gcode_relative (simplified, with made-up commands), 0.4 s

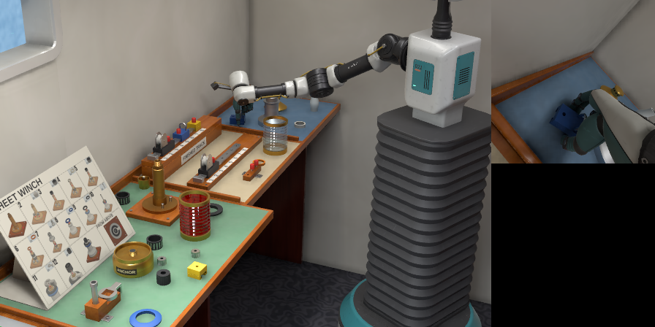R 279 -749 18, 0 1 -100, -72 -69 0, 50, tips 15 14 124, 24 80 125, 6 79 125, -10 40 66, -22 39 60. Base. Camera 2020 1463 1113, -57 -71 -42, -78 62 0

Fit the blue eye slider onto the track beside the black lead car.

G91 G1 X-0.4 Y-0.4 Z0.6 A0.0 B0.0 C0.0 S44.0
M100 (thumb) 0.1 6.5 0.1
M100 (index) -0.1 -6.4 -0.2
M100 (middle) 0.0 -5.2 -0.3
